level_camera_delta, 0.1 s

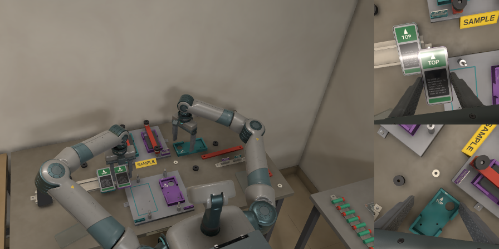R 43 1294 1358, 0 100 -1, -75 1 66, 105. L -238 1279 1110, 0 100 0, 95 0 32, 64. Base. Camera 1379, 3 65 76, 100 -5 0

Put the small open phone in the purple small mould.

R551513549501534500500 L569494494500500499491 B500500500
